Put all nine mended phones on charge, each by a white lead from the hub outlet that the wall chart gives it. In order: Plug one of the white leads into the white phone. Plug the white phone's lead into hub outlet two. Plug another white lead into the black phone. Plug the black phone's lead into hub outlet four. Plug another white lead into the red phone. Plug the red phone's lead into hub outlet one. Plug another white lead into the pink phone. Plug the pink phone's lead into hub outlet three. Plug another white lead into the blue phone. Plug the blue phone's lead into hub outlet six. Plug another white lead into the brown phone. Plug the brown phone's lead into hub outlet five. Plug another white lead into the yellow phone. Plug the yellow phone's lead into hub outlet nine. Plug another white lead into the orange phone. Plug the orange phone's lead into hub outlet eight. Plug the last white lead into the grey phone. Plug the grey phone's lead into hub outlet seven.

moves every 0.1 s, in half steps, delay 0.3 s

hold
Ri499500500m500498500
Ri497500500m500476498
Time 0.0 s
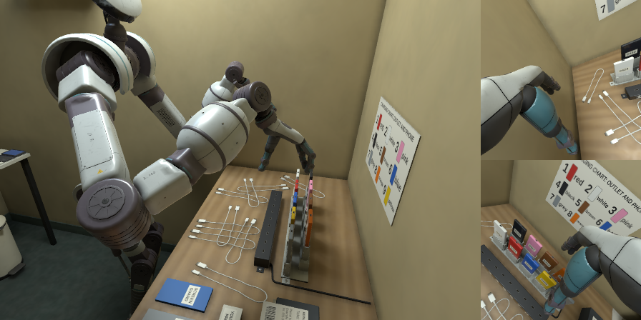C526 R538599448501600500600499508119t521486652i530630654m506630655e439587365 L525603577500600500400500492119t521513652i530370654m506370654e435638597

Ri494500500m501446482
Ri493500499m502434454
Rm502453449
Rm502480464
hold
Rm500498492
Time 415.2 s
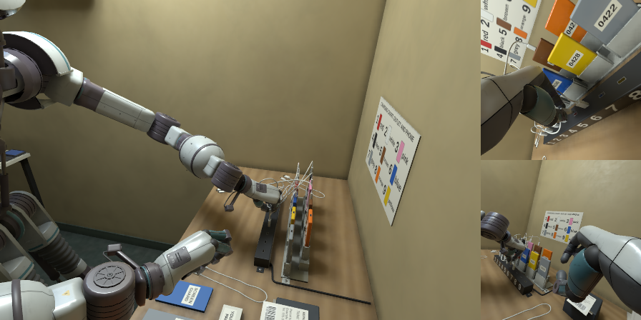C526 R489622375544569557573436522008t524538633i526579635m509554593e356581273 L532657468522586546402519511000t520454654i525432656m509444580e420601534

L505506509489498506500
L505506509490500503500
L505506507
L505504505
L505504503
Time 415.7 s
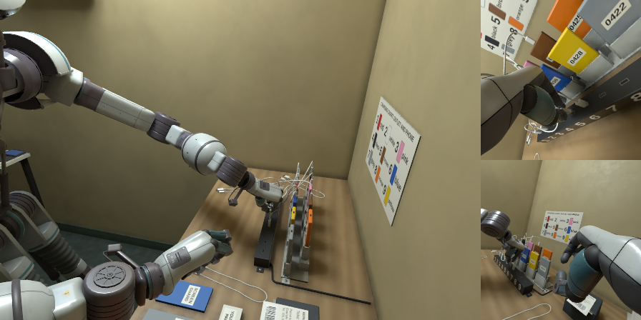C526 R489622375544569557573436522008t524538633i526579635m509554593e356581273 L533659470515592537401513507000t520454654i525432656m509444580e419601536

L503504504
L500504498512500496500
L497504490521500493500
L494508485525500492500t502489497i502512496e514500472
L494508485525500490500t502487497i502514496e514500474
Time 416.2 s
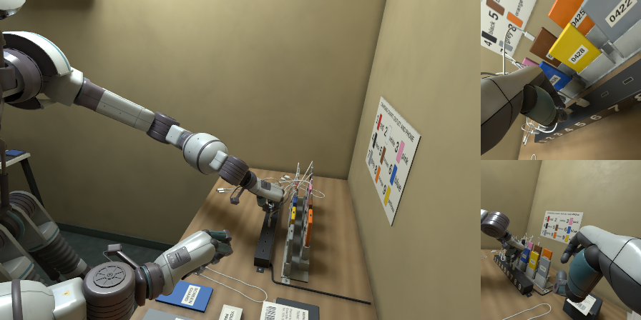C526 R489622375544569557573436522008t524538633i526579635m509554593e356581273 L534660472515592537401513507000t520454654i525432656m509444580e419601535

L497506490517500493500t502486496i502515495m500500499
Lt502485495i502517494
Lt503484495i503519494
Lt503485495i503517494
L500502498500498500500t503490497i502512496
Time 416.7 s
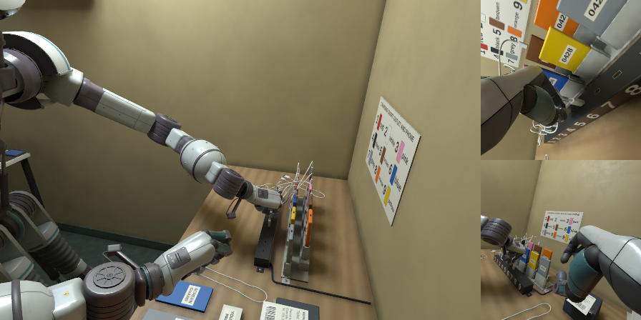C526 R489622375544569557574436522008t524538633i526579635m509554593e356581273 L533661469521582553402518510000t519453654i524431656m509444579e422601530

L498504498500494500500t503488497i502514496
L498506498500492500500t503486496i503516495
L497506496500494498500t503485495i503518494
L497508496t503483494i503520493
L498508500500498498500t503482494i503521492
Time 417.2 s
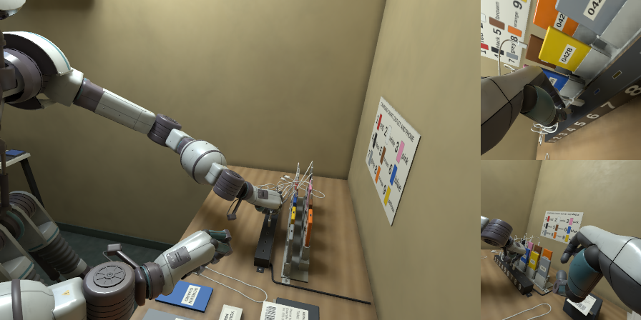C526 R489622375544569557573436522008t524538633i526579635m509554593e356581273 L533661469520582554402518508000t519453654i524431656m509444579e422602528

L500508502t504481494i504522492
hold
hold
hold
L496512503499494494500
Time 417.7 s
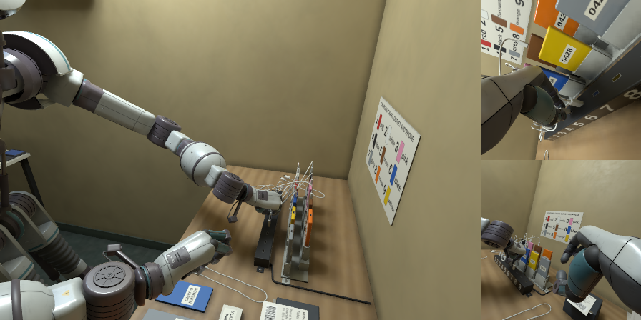C526 R489622375544569557573436522008t524538633i526579635m509554593e356582273 L533661469520582554402520505000t519452653i525431656m509444579e422603527

L494514503499488490500t504481494i503524492
L496516501499490492500
L498514500499496494500
L499516504499498496500t506480493
L499518508500496498500
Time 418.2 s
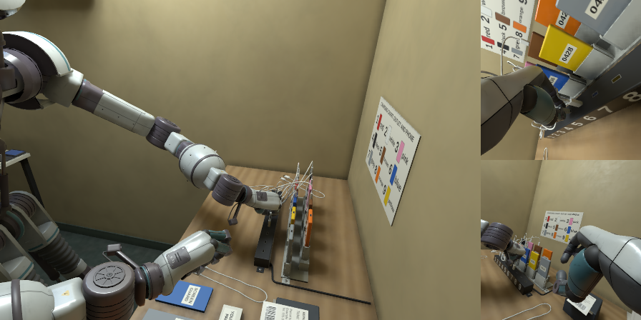C526 R489622375544569557574436522008t524538633i526579635m509554593e356582273 L532662469521581555403525500000t517452653i525431656m509444579e421605526

L499518506
L499518504
hold
hold
L499512504
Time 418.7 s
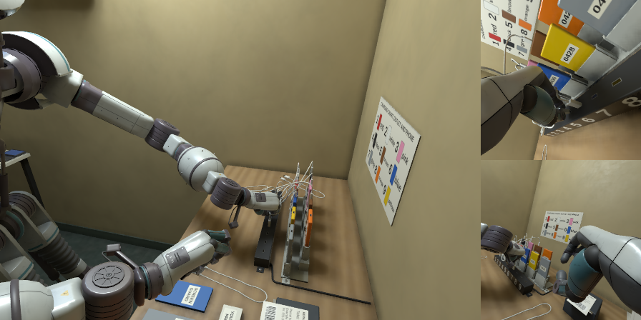C526 R489622375544569557573436522008t524538633i526579635m509554593e356582273 L532663468522581555404528497000t517452653i524432656m509444579e421606525

hold
hold
L501514504501496504500
L503516504501494508500
hold
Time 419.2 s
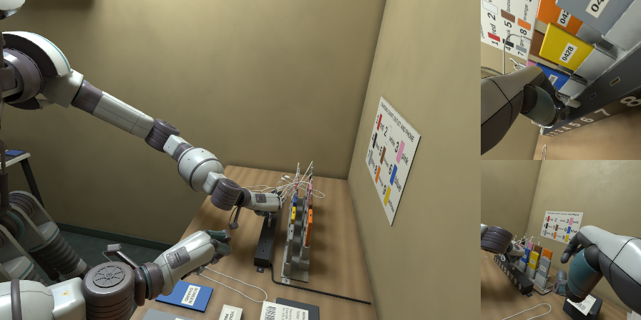C526 R489622375544569557573436522008t524538633i526579635m509554593e356582273 L532663469522581555404528497000t517452653i525432656m509444579e421606525

hold
L499516504
hold
hold
L500510502501506506500
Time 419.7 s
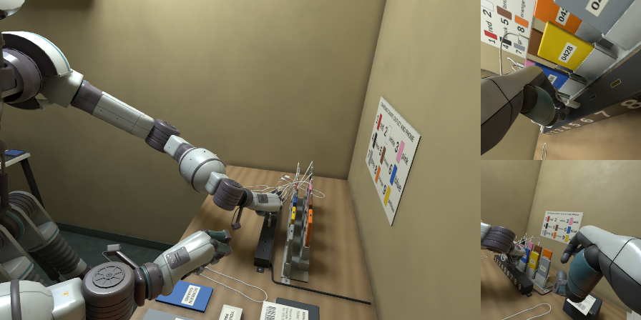C526 R489622375544569557573436522008t524538633i526579635m509554593e356582273 L533663469519581556404526495000t516452653i525432656m509444579e422606523

L500506502502514512500t506488496i502515495m500501503
L501502504500518512500t506501499i500500499m500500507
L501498504500518512500t505510500i499488500m500503510e502482526
L498496498501512508500t505510500i499487499m500501510
L497494490t503509500i499486498m500500507
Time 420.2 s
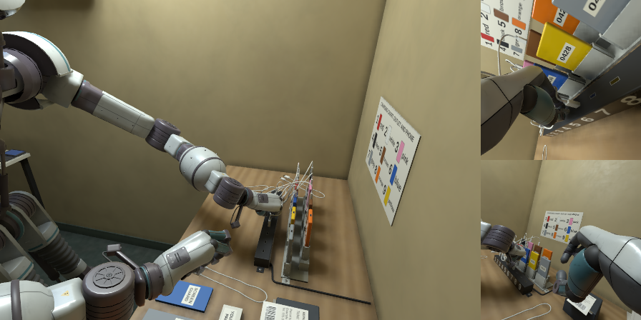C526 R489622375544569557573436522008t524538633i526579635m509554593e356582273 L533663469519581555402521502000t517453653i524432656m509445580e422604526

L491492483t501504500i499490497m500500503
L483486478t499500500i499493498m500499502
L463480479500502500500t499499500
L441474486500504500500i499499500e486500530
L419466500502508500500i500501501e478496554
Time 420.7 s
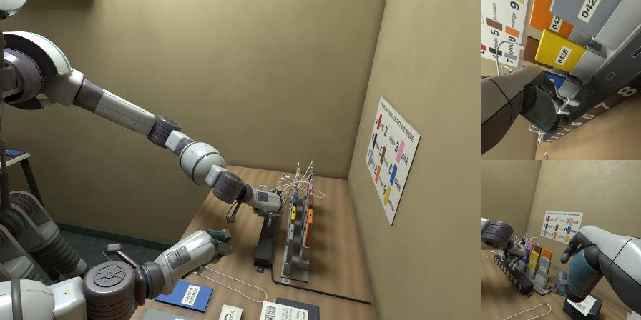C526 R489622375544569557573436522008t524538633i526579635m509554593e356581273 L531661466519582554402517509012t522464653i523417653m509446592e422603527

L405458514502510500500i500505502e468494571
L405452530502514502500e462486584
R500502502 L418444546504516501500i500504501e459474591
R500502514 L443440565504516501500e457462595
R500506528502496502500 L469442579502516502500e456452597
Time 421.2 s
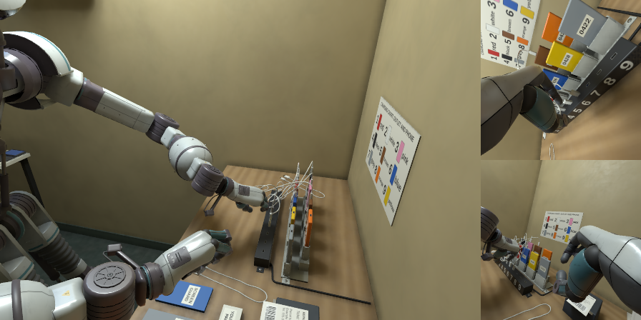C526 R489622375544569557573436522008t524538633i526579635m509554593e356582273 L512652465525581553403519517012t521463653i523417654m509446593e415601544

R502506554505492503500 L497446593502516502500i500501500e455442595
R501508577507490505500 L517448605502516502500e452438590
R500510595507488505500 L526452607502514502500e450436584
R499512605507484505500 L526452607502514500500e448438576
R501510605507482505500 L525452603502514500500e447440568
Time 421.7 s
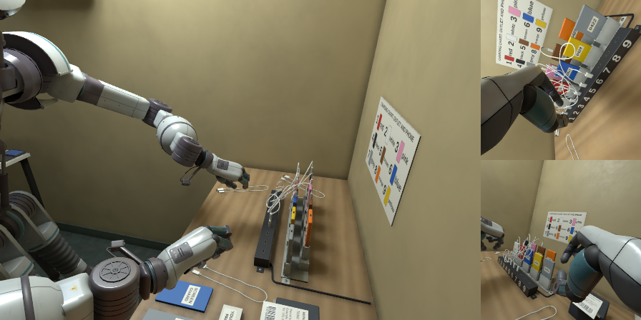C526 R489623384541568561573436523008t524538633i526579635m509554593e363584275 L502635485534579551407518533010t521463653i523420655m509446593e402588569

R501512601505480505500 L524456598502514500500e450444560
R502512597503476504500 L528458593500512500500e453446551
R502512595503474504500 L529462589500512500500e458452543
R503510592501474504500 L533462588500512500500e463454536
R501516601497470505500 L540462593502512500500e468456531
